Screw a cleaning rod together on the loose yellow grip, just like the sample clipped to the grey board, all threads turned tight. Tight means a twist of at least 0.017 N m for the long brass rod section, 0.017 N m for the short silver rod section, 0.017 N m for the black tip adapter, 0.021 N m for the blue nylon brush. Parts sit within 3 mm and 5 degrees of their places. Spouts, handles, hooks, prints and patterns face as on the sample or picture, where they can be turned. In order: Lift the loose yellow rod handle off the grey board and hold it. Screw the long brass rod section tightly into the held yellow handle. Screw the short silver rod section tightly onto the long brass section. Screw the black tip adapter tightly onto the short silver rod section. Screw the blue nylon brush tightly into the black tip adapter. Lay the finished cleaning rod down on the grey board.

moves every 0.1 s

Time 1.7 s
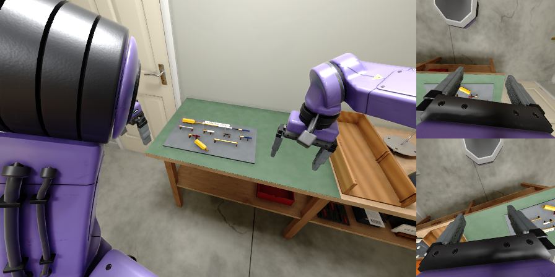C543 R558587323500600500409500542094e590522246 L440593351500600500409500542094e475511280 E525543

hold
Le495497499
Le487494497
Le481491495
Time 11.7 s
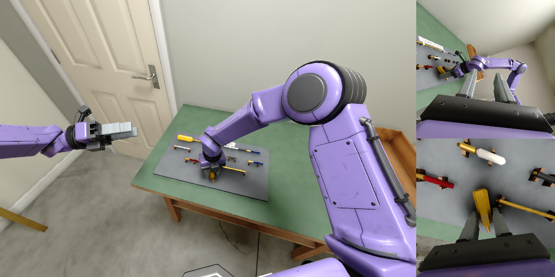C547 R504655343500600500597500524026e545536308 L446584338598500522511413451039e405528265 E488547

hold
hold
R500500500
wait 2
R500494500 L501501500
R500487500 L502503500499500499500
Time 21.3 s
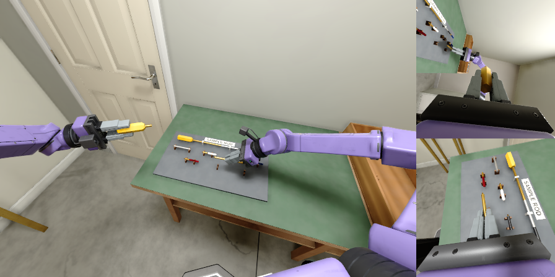C547 R518634349431571517523498597006e614557294 L443584340598500522499400505022e401531265 E488547

R454433500507488499500
R451433500508485499500e474470512
R450434499509484499500
R449433499509483500500
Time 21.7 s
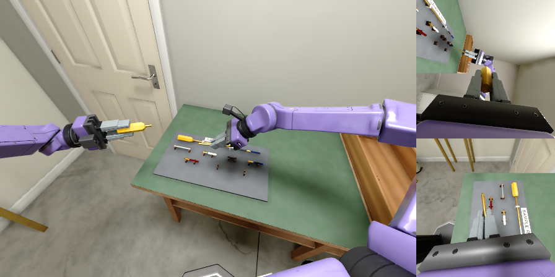C547 R502611349430571512507490599006e606546297 L443584340598500522499400505022e401531265 E488547

R450434499509484501500
R451439499509484501500
R454447498509485501500
R457463496507487502500
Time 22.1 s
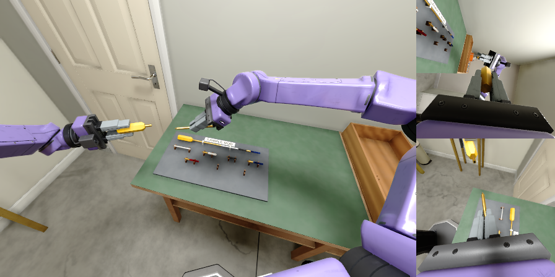C547 R486590349429570506488479597006e596540302 L443584340598500522499400505022e401531265 E488547

R462478494506490502500
R471490494503493501500e478495509
R480496496e484495505
R489498498
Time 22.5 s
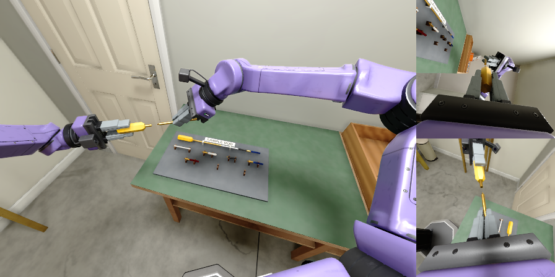C547 R475585347427569503479475594006e588538305 L443584340598500522499400505022e401531265 E488547

hold
hold
hold
R499500499
R496501498
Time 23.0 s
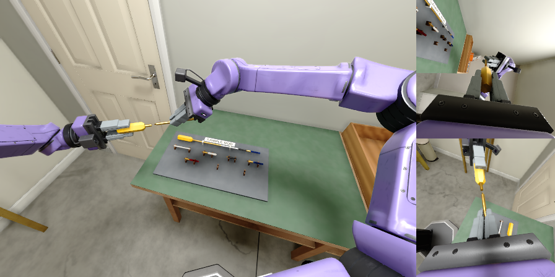C547 R473585347427569502479475594006e586538305 L443584340598500522499400505022e401530265 E488547

R493501498
R492500498
R493500498
R495499498
